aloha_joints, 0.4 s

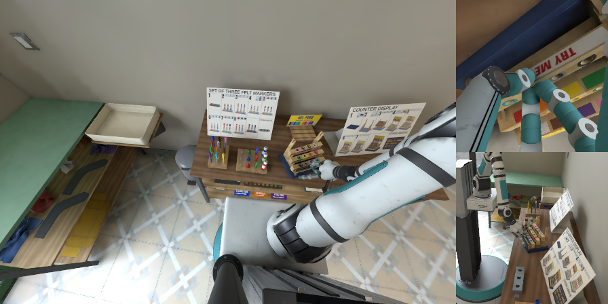R joints 52 31 133 81 34 -152, 415 -236 80, 53 21 -82, 75 33 57, 1, tips 0 -10 147, 89 -29 146, 6 6 147, -5 5 150, -98 -32 141. Torso joints 693. Base. Camera 9 192 844, 51 5 -86, 10 -99 0
[0.915, 0.532, 2.322, 1.414, 0.587, -2.651, 0.01, 0.000, -0.010, 0.147, 0.089, -0.029, 0.146, 0.006, 0.006, 0.147, -0.005, 0.005, 0.150, -0.098, -0.032, 0.141, 0.693, 0.000, 0.000, 0.000]

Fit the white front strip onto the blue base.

[0.929, 0.564, 2.327, 1.504, 0.616, -2.766, 0.00, 0.000, 0.001, 0.140, 0.089, -0.029, 0.146, -0.001, -0.002, 0.140, 0.005, -0.010, 0.140, -0.100, -0.032, 0.140, 0.693, 0.000, 0.000, 0.000]
